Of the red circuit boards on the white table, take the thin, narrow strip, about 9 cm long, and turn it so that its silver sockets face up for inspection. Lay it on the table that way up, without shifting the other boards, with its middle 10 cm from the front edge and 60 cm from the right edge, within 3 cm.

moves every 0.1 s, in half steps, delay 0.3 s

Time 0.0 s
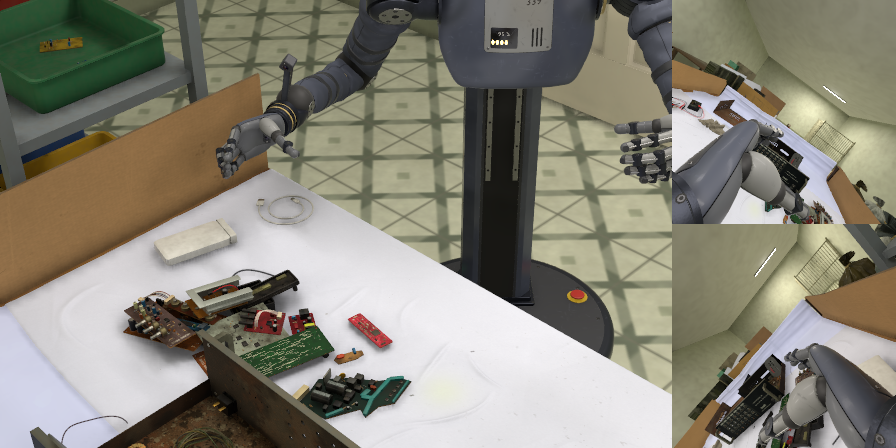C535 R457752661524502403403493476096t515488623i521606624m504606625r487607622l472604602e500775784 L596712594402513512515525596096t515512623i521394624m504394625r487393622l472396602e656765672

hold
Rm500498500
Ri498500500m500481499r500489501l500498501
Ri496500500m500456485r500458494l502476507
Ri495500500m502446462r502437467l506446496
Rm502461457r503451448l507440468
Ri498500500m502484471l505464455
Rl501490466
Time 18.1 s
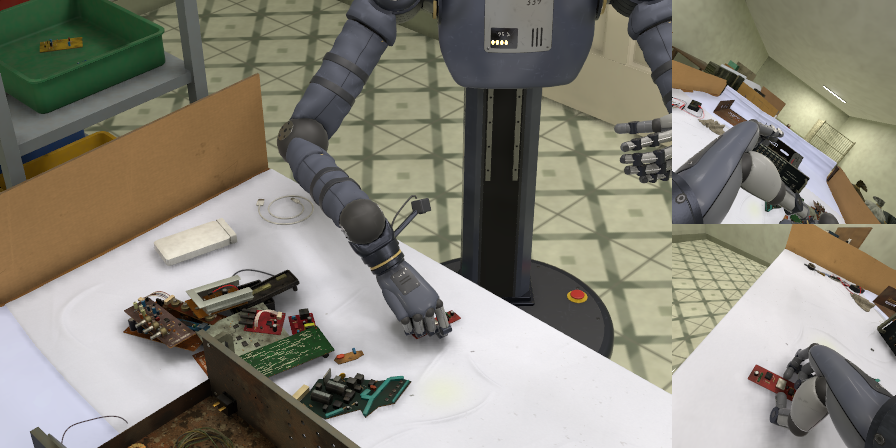C535 R527806605521597513553500415011t518527607i518564608m506544565r490541558l479541553e474765692 L596712595402513512515525596096t515512623i521394624m504394625r487393622l472396602e656765672

R509484504t499501498i501495498
R516476509t499500498i500496498m500500501r500500501
R527484514m500499503r500500502l500500501
R532500516l500500502
R525514513
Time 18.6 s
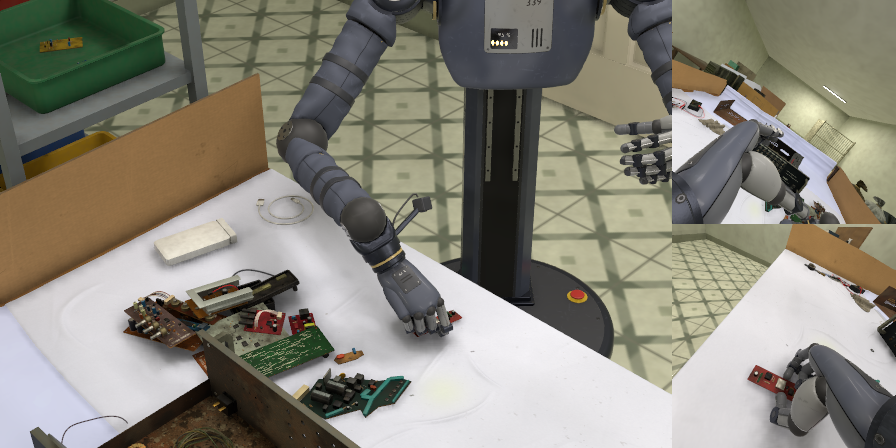C535 R529803606520597513553500415012t517527606i518564608m506545564r490542558l479541552e473765692 L596712594402513512515525596096t515512623i521394624m504394625r487393622l472396602e656765672

R512520507
R505518504
R500510500
hold
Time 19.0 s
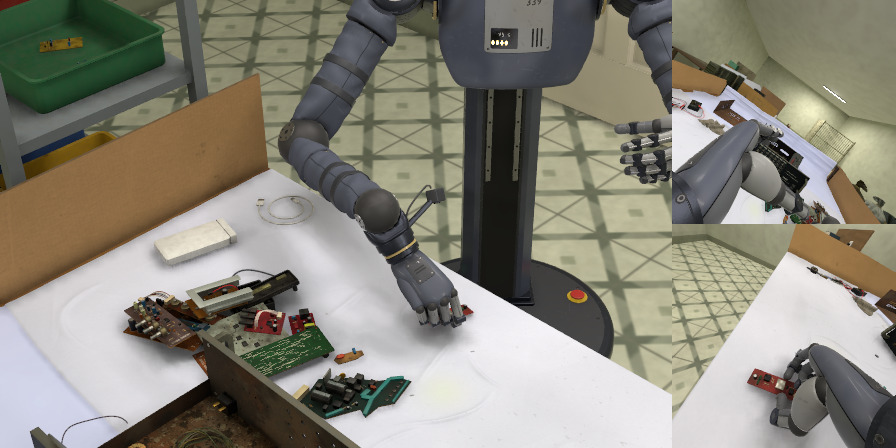C535 R534804608521597513553500415012t517526606i518563608m506544567r490542560l478541554e475766693 L596712594402513512515525596096t515512623i521394624m504394625r487393622l472396602e656765672

R500502500
hold
hold
R498502499t500501500i500498500
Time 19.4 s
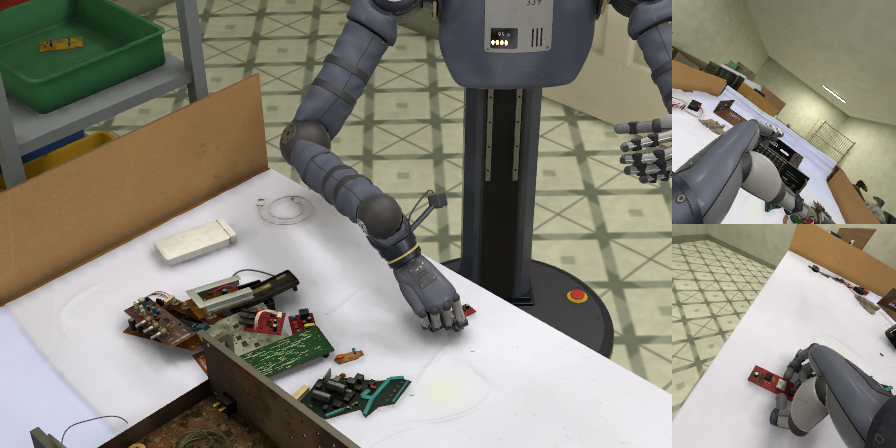C535 R534806608521597513553500415012t517526606i518563608m506544567r490542560l478541554e475767693 L596712594402513512515525596096t515512623i521394624m504394625r487393622l472396602e656765672

R496502498t500500501i500499500
R494502498t500498500i500502500
R493500497t499496501i499503500
R494488498t499495501i499505500
R497472501t499493501i499510500m500500502r500499502l500499501
R495446507t498488507i498517506m500500504r500498503l500499503
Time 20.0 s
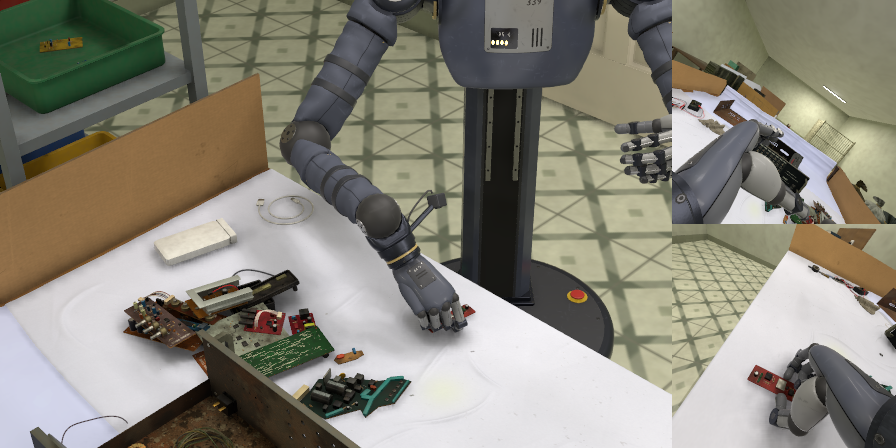C535 R533806608520597513553500415015t517525606i517565608m506544567r490542560l478541554e475767693 L596712594402513512515525596096t515512623i521394624m504394625r487393622l472396602e656765672

R491428511t498485514i498521517m500500505r500499505l501498503
R485420520t498477515i499524515m500500504l501499503
R478420525t500478508i500518507m500500503r500500502
R474426530t502484501i501510500r500500501l500500501
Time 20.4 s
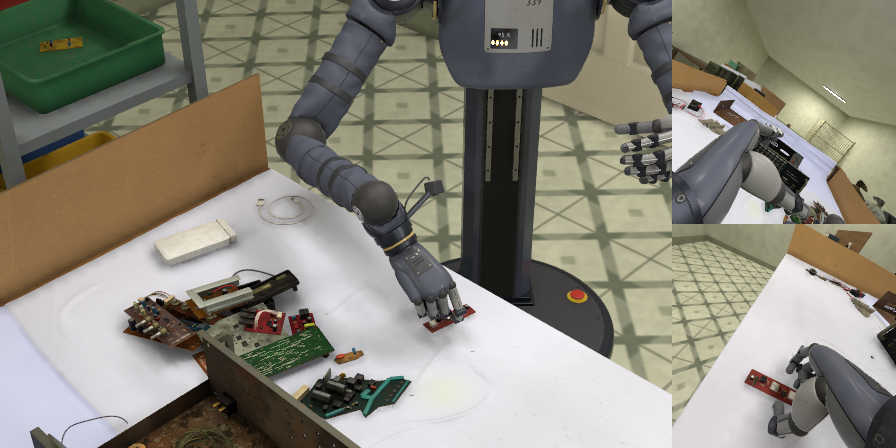C535 R531793610520597513553500415043t515508619i515589622m506544572r490540564l479539557e472763692 L596712594402513512515525596096t515512623i521394624m504394625r487393622l472396602e656765672

R474434530t500493499i500506499r500500501l500500501
R479448528
R482462523t499499500
R490480513
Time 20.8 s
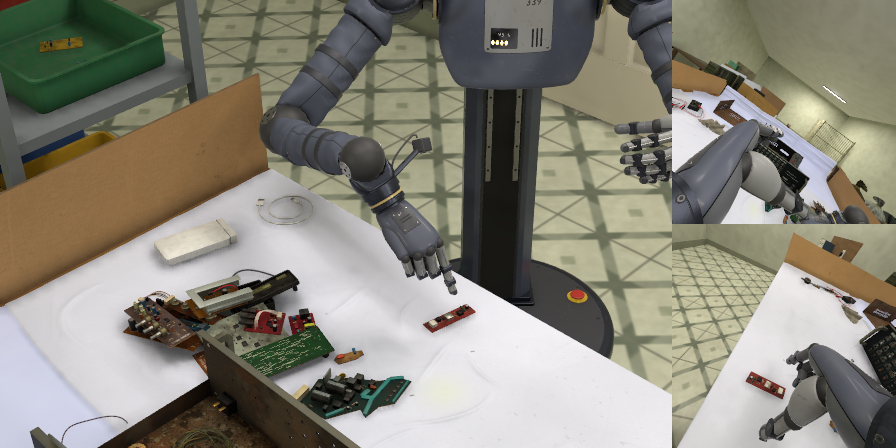C535 R526779615520597512553500415069t516489623i515602625m506544574r490540565l479539559e464758694 L596712594402513512515525596096t515512623i521394624m504394625r487393622l472396602e656765672

hold
hold
hold
hold
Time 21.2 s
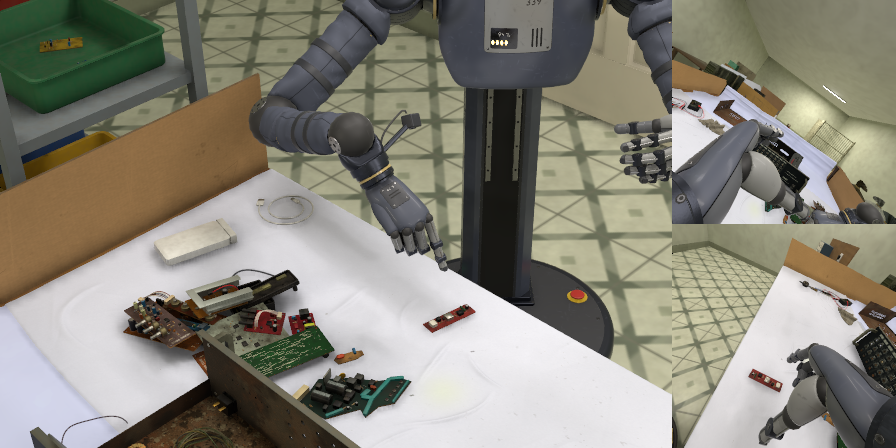C535 R524774618520597513553500415072t515488623i515606624m506544574r490540566l479539559e462755696 L596712594402513512515525596096t515512623i521394624m504394625r487393622l472396602e656765672

hold
hold
hold
hold
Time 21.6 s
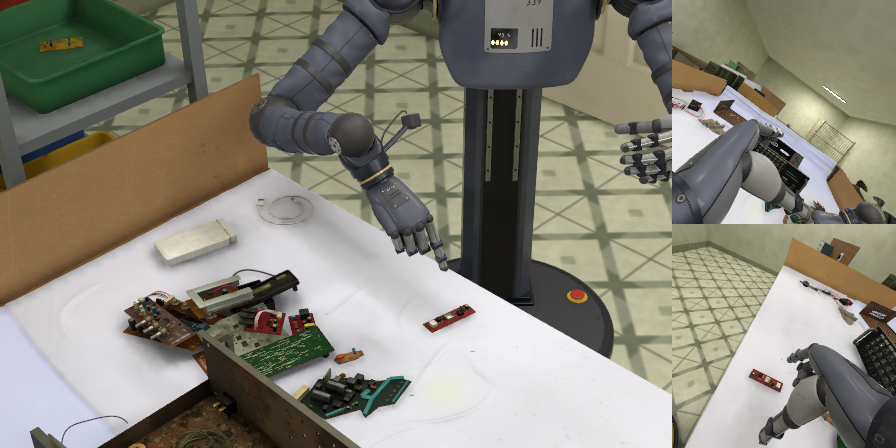C535 R524774618521597513553500415072t515488623i515606624m506544574r490540566l479539559e462755696 L596712594402513512515525596096t515512623i521394624m504394625r487393622l472396602e656765672

hold
hold
hold
hold
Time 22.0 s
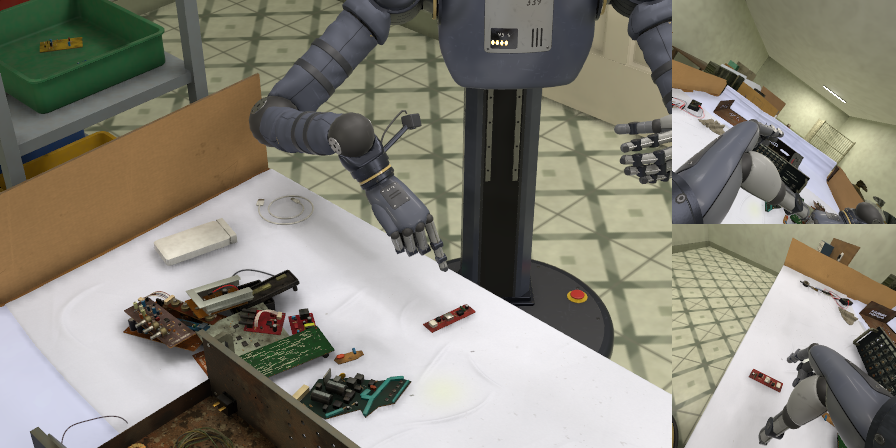C535 R524774618521597513553500415072t515488623i515606624m506544574r490540566l479539559e462755696 L596712594402513512515525596096t515512623i521394624m504394625r487393622l472396602e656765672

done
